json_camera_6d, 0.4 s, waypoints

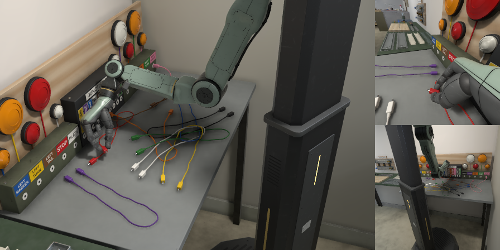R -284 69 1446, 27 96 10, -86 29 -41, 0, tips 20 43 148, 21 72 150, 8 54 76, -13 51 68. Base. Camera 880, -1 -84 -54
{"arm": {"position": [-0.284, 0.069, 1.446], "rotation": [0.425, -0.024, -0.905, -0.864, 0.287, -0.414], "gripper": 0.000, "thumb": [0.020, 0.043, 0.148], "index": [0.021, 0.072, 0.150], "middle": [0.008, 0.054, 0.076], "ring": [-0.013, 0.051, 0.068]}, "base": [0.000, 0.000, 0.000]}

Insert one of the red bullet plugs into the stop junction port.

{"arm": {"position": [-0.282, 0.046, 1.462], "rotation": [0.215, 0.024, -0.976, -0.963, 0.169, -0.208], "gripper": 0.000, "thumb": [0.020, 0.050, 0.146], "index": [0.022, 0.065, 0.148], "middle": [0.008, 0.054, 0.076], "ring": [-0.013, 0.050, 0.068]}, "base": [0.000, 0.000, 0.000]}
